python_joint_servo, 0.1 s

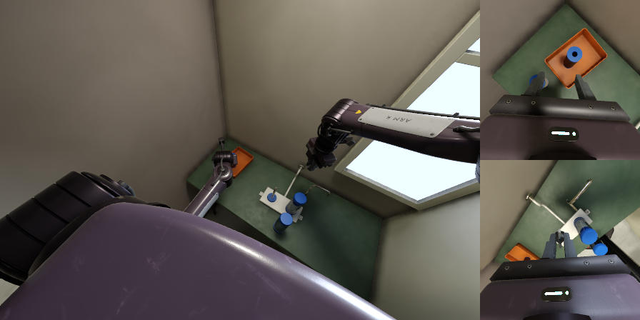R joints 102 6 -131 69 -56 25 -153, 573 -70 284, 0 0 -100, -78 -63 0, 14. L joints -6 3 -4 97 33 -60 3, 506 308 156, 44 27 -85, 53 -85 0, 61. Torso joints 930. Base. Camera 121 33 850, 51 26 -82, 45 -89 0
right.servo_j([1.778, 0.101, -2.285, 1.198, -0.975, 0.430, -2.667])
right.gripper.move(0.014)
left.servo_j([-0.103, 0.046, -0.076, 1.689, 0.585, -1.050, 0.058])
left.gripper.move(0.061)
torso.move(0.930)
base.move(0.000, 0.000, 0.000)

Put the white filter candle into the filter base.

right.servo_j([1.778, 0.100, -2.286, 1.197, -0.974, 0.431, -2.668])
right.gripper.move(0.000)
left.servo_j([-0.239, 0.014, 0.016, 1.799, 0.474, -1.036, 0.048])
